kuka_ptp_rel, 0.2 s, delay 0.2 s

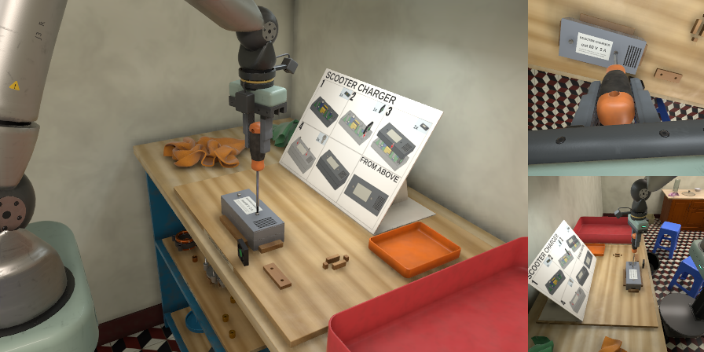R joints -25 20 -13 105 5 55 170, 506 124 1032, 0 0 -100, 34 -94 0, 32. Torso joints 535. Camera 119 -633 1391, 42 79 -45, 88 -47 1

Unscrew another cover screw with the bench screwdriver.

PTP_REL {A1 0.03, A2 0.09, A3 -0.01, A4 0.17, A5 0.05, A6 -0.25, A7 0.03}
GRIP(21.8)
